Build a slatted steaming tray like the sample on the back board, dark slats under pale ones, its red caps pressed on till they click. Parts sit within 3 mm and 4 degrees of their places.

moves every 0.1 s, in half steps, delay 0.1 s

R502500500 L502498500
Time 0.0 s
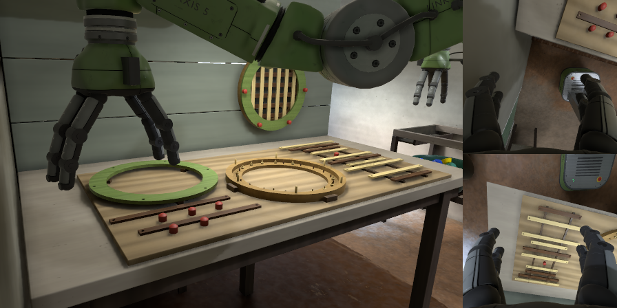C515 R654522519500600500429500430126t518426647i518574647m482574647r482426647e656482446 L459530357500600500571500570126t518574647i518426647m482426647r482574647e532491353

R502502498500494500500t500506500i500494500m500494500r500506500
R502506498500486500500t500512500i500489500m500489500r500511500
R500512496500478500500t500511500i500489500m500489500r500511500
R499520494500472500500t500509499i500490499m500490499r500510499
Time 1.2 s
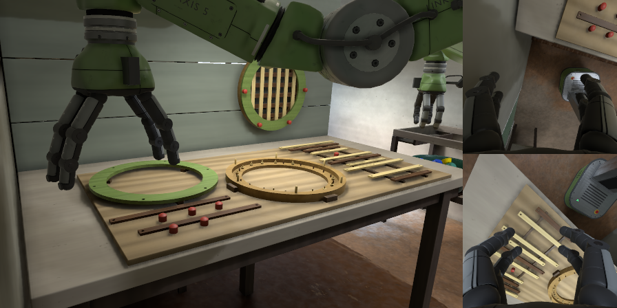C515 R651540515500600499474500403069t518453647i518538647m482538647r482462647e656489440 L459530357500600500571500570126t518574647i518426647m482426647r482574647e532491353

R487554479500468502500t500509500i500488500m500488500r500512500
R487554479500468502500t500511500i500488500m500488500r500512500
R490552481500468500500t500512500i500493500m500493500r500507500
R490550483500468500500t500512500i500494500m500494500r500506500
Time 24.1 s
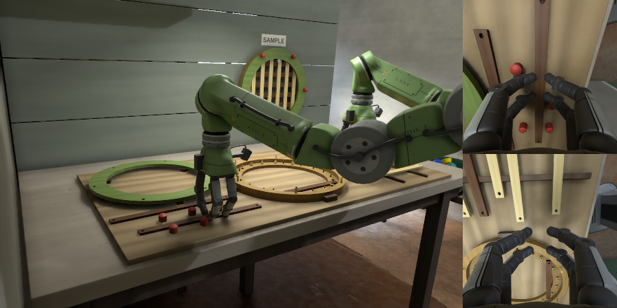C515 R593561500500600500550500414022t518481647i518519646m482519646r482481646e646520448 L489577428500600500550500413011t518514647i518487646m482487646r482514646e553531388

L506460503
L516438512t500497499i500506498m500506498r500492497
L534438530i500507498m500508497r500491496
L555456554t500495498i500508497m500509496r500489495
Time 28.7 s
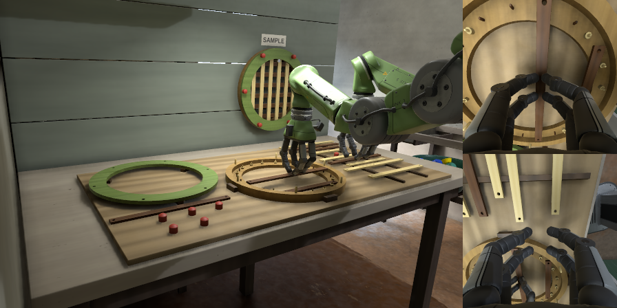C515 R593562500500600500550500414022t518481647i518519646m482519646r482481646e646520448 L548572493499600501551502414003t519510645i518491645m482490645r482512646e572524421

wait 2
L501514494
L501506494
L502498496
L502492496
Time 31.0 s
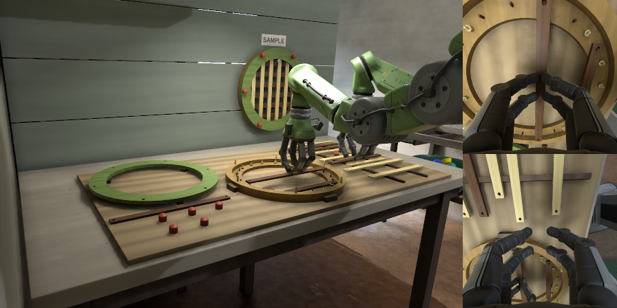C515 R593562501500600500550500414022t518481647i518519646m482519646r482481646e646520448 L547572493499600500551501414003t519509645i518491645m482490645r482512646e572524421

L500508498
L500512498
L500518498
L500522496
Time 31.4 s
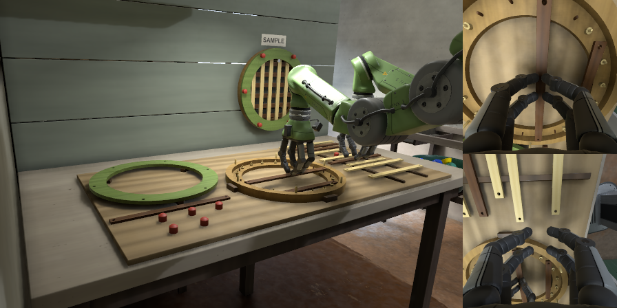C515 R593561500500600500550500414022t518481647i518519646m482519646r482481646e646520448 L547572492499600501551501414003t519510645i518491645m482490645r482512646e572524420

hold
hold
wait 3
L502514496
L502506496
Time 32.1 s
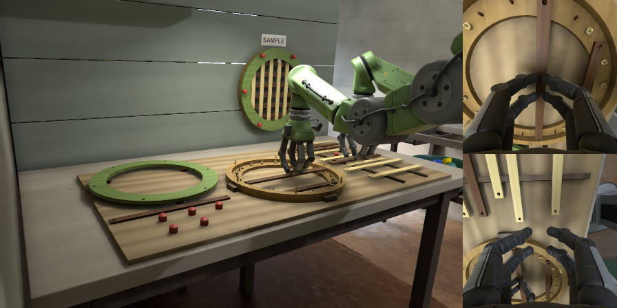C515 R593562500500600500550500414022t518481647i518519646m482519646r482481646e646520448 L547572493499600501551501414003t519510645i518491645m482491645r482512646e572524421

L502498496
L502490496
hold
L502492496
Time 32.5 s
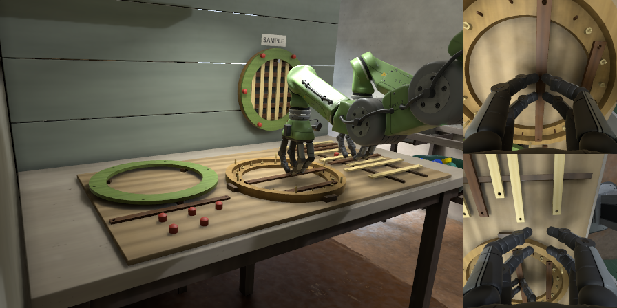C515 R593562501500600500550500414022t518481647i518519646m482519646r482481646e646520448 L546572493499600500551500414003t519510645i518491645m482491645r482512646e572524420

hold
hold
hold
hold
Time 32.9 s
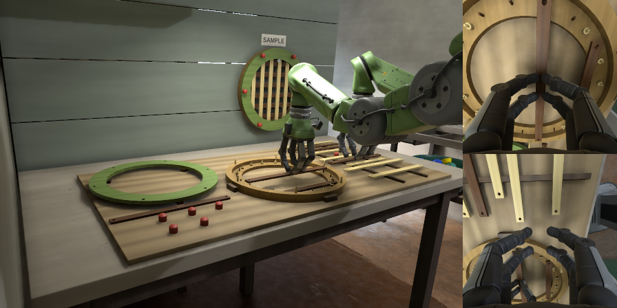C515 R593562500500600500550500414022t518481647i518519646m482519646r482481646e646520448 L547571492499600500551501414003t519510645i518491645m482491645r482512646e572524420

hold
hold
L500502498
L500506500
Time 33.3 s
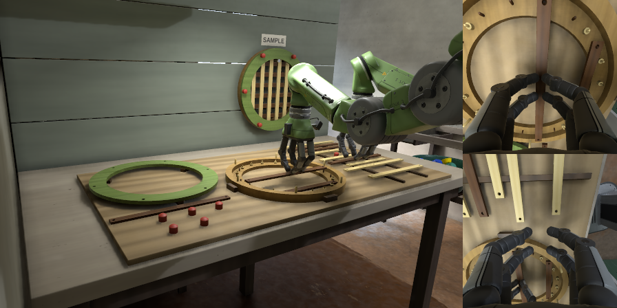C515 R593562501500600500550500414022t518481647i518519646m482519646r482481646e646520448 L547571492499600500551501414003t519510645i518491645m482491645r482512646e572524420

L500508500
L500506498
L500508496
L500512496
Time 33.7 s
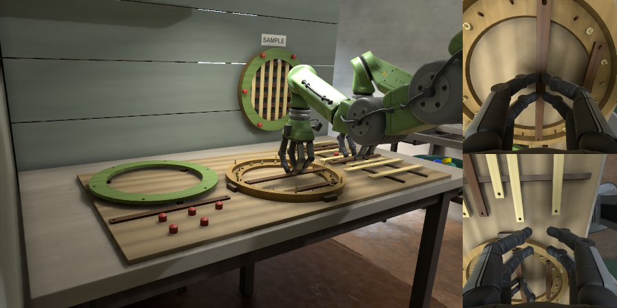C515 R593562500500600500550500414022t518481647i518519646m482519646r482481646e646520448 L547572493499600500551501414003t519510645i518491645m482491645r482512646e572524421

L500518496
L500522496
hold
hold
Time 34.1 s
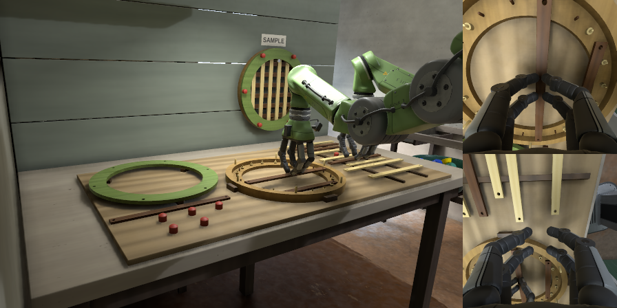C515 R593561500500600500550500414022t518481647i518519646m482519646r482481646e646520448 L547572493499600501551502414003t519510645i518491645m482491645r482512646e572524421

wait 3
L500514496
L500506496
L500498496
L502490496
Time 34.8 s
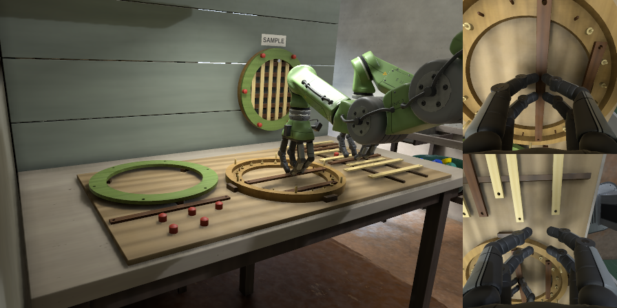C515 R593562500500600500550500414022t518481647i518519646m482519646r482481646e646520448 L546572493499600500551501414003t519510645i518491645m482491645r482512646e571524421

L502490496500500500500
L502492496
hold
hold
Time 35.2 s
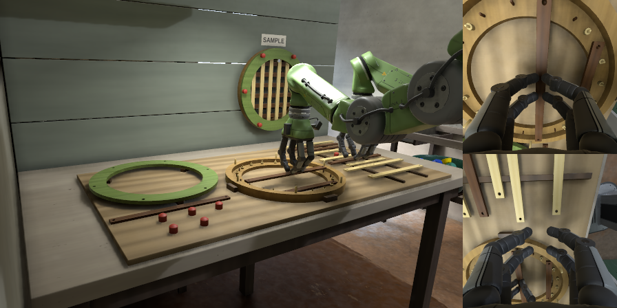C515 R593562501500600500550500414022t518481647i518519646m482519646r482481646e646520448 L546571493499600500551500414003t519510645i518491645m482491645r482512646e572523421

hold
hold
hold
hold
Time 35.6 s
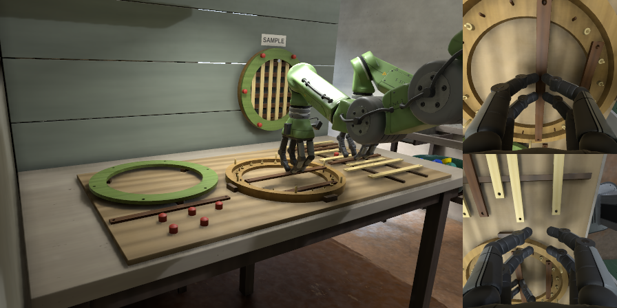C515 R593562501500600500550500414022t518481647i518519646m482519646r482481646e646520448 L546571493499600500551500414003t519510645i518491645m482491645r482512646e572523421

L500502496
L500504496
L500506496
L500506498
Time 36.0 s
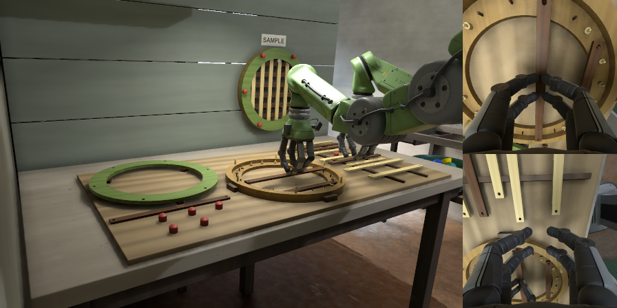C515 R593562500500600500550500414022t518481647i518519646m482519646r482481646e646520448 L546572492499600500551500414003t519510645i518491645m482491645r482512646e572524421

L500508498
L500512498
L500516498
L500520496498500500500
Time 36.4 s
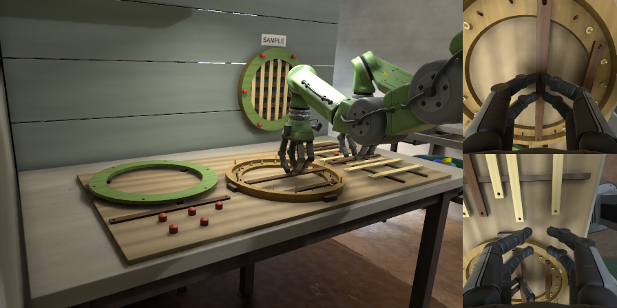C515 R593561500500600500550500414022t518481647i518519646m482519646r482481646e646520448 L546572493499600500551501414003t519510645i518491645m482491645r482512646e572524421

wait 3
L502520496
hold
hold
L500512496
L500504496
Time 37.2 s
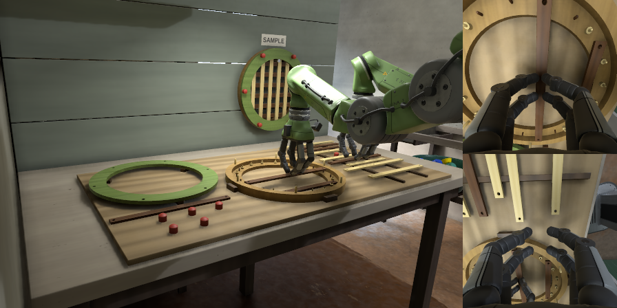C515 R593562500500600500550500414022t518481647i518519646m482519646r482481646e646520448 L546572493499600500551501414003t519510645i518491645m482491645r482512646e571523421

L502496496
L502490496
L502488496
hold
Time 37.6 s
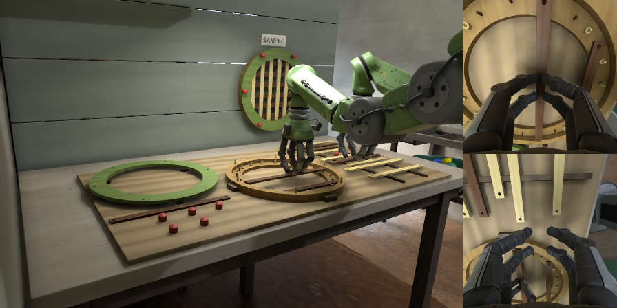C515 R593562501500600500550500414022t518481647i518519646m482519646r482481646e646520448 L546572493499600499551500414003t519510645i518491645m482491645r482512646e572523421

hold
hold
hold
hold
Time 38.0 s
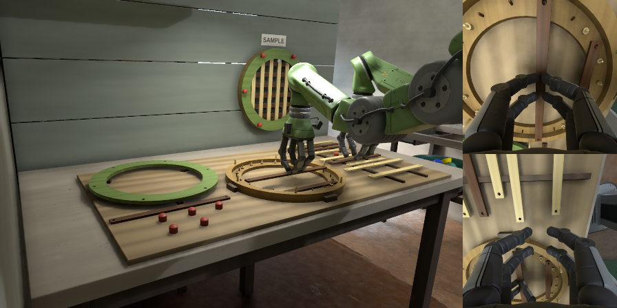C515 R593562500500600500550500414022t518481647i518519646m482519646r482481646e646520448 L547571492499600499551500414003t519510645i518491645m482491645r482512646e572523421

L500498498
L500498498
hold
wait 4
L504500500
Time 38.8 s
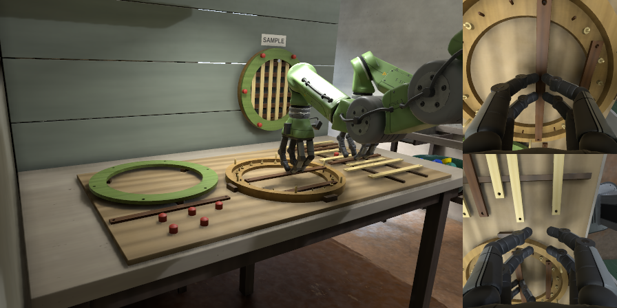C515 R593562501500600500550500414022t518481647i518519646m482519646r482481646e646520448 L546571492499600499551500414003t519510645i518491645m482491645r482512646e572523421

L508502501
L508502501
L504504500
L500506498
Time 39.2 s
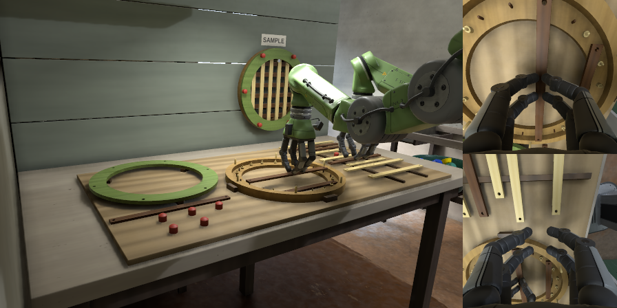C515 R593562501500600500550500414022t518481647i518519646m482519646r482481646e646520448 L548571493499600499551500414003t519510645i518491645m482491645r482512646e572523421

L500508498
L500510498
L500510496
hold
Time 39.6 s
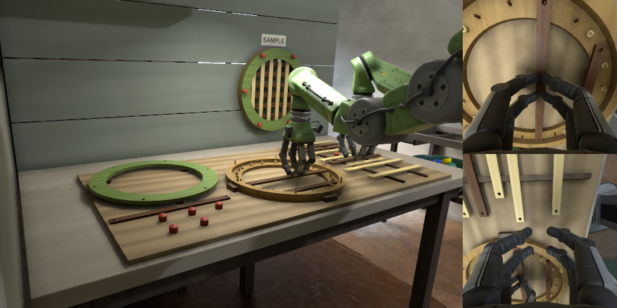C515 R593562501500600500550500414022t518481647i518519646m482519646r482481646e646520448 L547574493499600499551500414003t519510645i518491645m482491645r482512646e572524421

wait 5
Lt500490495i500516492m500516492r500481491
Lt500498498i500506497m500506496r500491496
Lt500506501i500494501m500495500r500503500
Lt500509502i500490502m500490502r500507501
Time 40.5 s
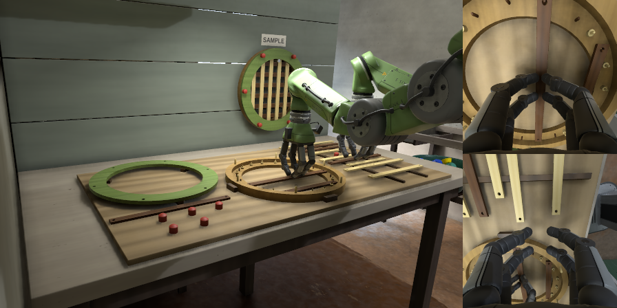C515 R593562501500600500550500414022t518481647i518519646m482519646r482481646e646520448 L547574493499600499551500414003t518510645i518491645m482490645r482512646e572524421

Lt500509502i500488502m500489502r500508501
Li500493501m500493501r500506501
Li500498500m500498500
hold
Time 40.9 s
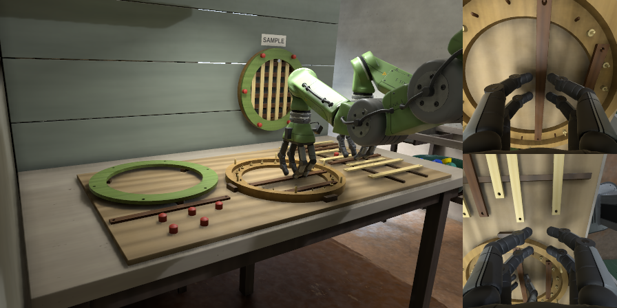C515 R593562501500600500550500414022t518481647i518519646m482519646r482481646e646520448 L547574493499600499551500414023t519519647i518480646m482480646r482519646e572524421

L502490498
L502476498
L500464498500504500500
L498458496500510500500
L493464493500518500500
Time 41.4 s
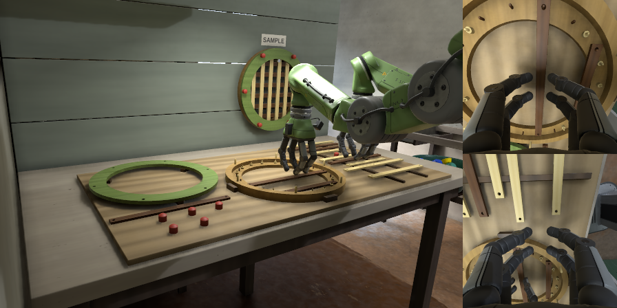C515 R593562501500600500550500414022t518481647i518519646m482519646r482481646e646520448 L547570493499600499550500414023t519519647i518481646m482481646r482520647e572523421

L484482488500530500500
L476494481500538500500
L467498476500540500500
L460498470500538500500
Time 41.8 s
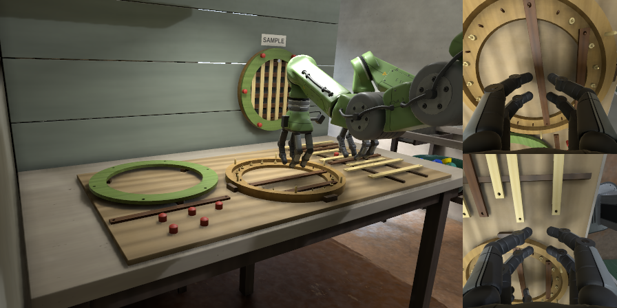C515 R593562501500600500550500414022t518481647i518519646m482519646r482481646e646520448 L544565491499600500532500405023t519519647i518481646m482481646r482520647e571521420

L456500467500538500500
L454498465500538500500
L452498467498540500500
L452500467498540500500
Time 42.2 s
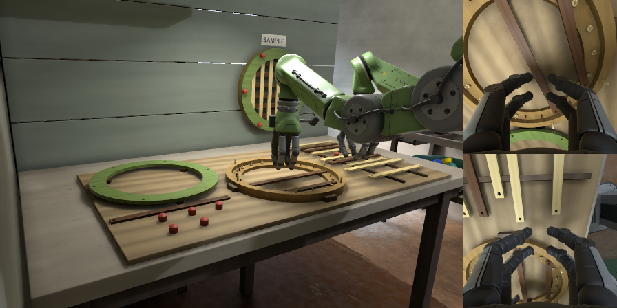C515 R593562501500600500550500414022t518481647i518519646m482519646r482481646e646520448 L535565485499600501504501400023t519519647i518481646m482481646r482520647e567522416

L452500467500538500500
L452498465500538500500
L452498465500540500500
L454498467500538502500
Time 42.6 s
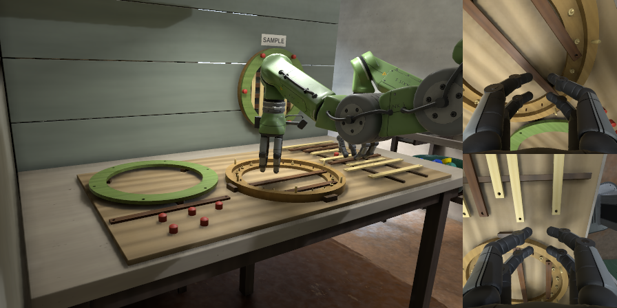C515 R593562501500600500550500414022t518481647i518519646m482519646r482481646e646520448 L525565478499600500475500403023t519519647i518481646m482481646r482520647e563521413

L454500465500538502500
L454498465498538500500
L452498467498540500500
L452498467500540500500
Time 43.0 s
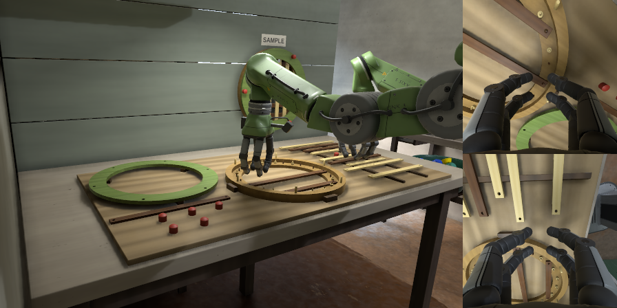C515 R593562500500600500550500414022t518481647i518519646m482519646r482481646e646520448 L515565471499600501449500414023t519519647i518481646m482481646r482520647e559520409

L454498467500538500500
L454498467500538500500
L452498467500540500500
L454498467500540500500
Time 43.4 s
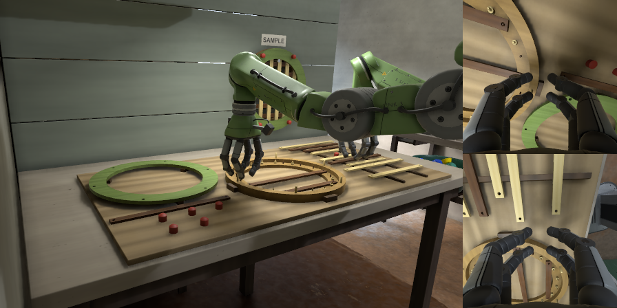C515 R593562500500600500550500414022t518481647i518519646m482519646r482481646e646520448 L503565463500600501424500435023t519519647i518481646m482481646r482520647e553517406

L454498467500538502500
L454498465500538502500
L452498467500538500500
L454498467500538500500
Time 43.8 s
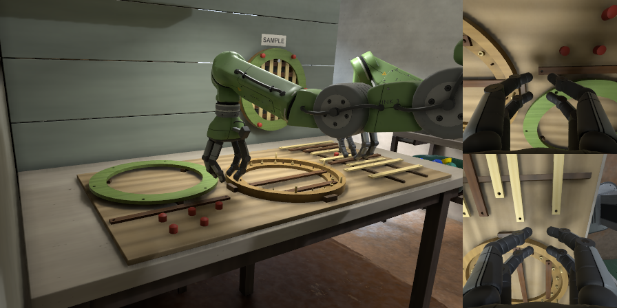C515 R593562500500600500550500414022t518481647i518519646m482519646r482481646e646520448 L494565457500600501410500456023t519519647i518481646m482481646r482520647e549516404

L454498467500538502500
L454498467500540502500
L454498467498540500500
L454498467498538500500
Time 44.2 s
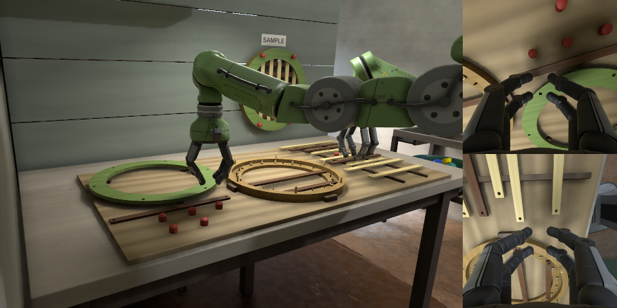C515 R593562500500600500550500414022t518481647i518519646m482519646r482481646e646520448 L484565451500600501401500484023t519519647i518481646m482481646r482520647e543513402

L454498467500538500500
L454500467500538500500
L454498467500538502500
L454498467500540502500
